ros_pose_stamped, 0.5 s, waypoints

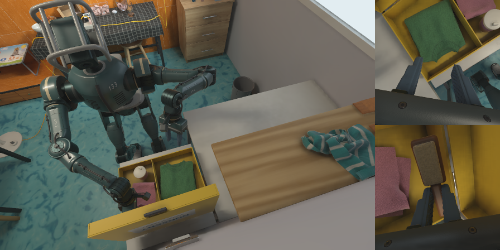R 655 30 861, 41 0 -91, 91 1 41, 15. L 434 275 1052, 36 -13 -92, -70 -70 -17, 45. Base. Camera 759 266 1730, -49 11 -86, 27 96 -3
right_pose: {position: {x: 0.6548, y: 0.0304, z: 0.8606}, orientation: {x: 0.686, y: 0.696, z: 0.149, w: 0.151}}
right_gripper: {position: 0.0147}
left_pose: {position: {x: 0.4343, y: 0.2752, z: 1.0523}, orientation: {x: -0.900, y: 0.389, z: -0.194, w: 0.009}}
left_gripper: {position: 0.0453}
base: {forward: 0.0000, left: 0.0000, turn_left: 0.000}

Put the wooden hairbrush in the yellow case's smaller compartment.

right_pose: {position: {x: 0.6594, y: 0.0290, z: 0.8355}, orientation: {x: 0.685, y: 0.697, z: 0.146, w: 0.152}}
right_gripper: {position: 0.0000}
left_pose: {position: {x: 0.4339, y: 0.2747, z: 1.0523}, orientation: {x: -0.901, y: 0.389, z: -0.194, w: 0.009}}
base: {forward: -0.0001, left: 0.0000, turn_left: 0.000}
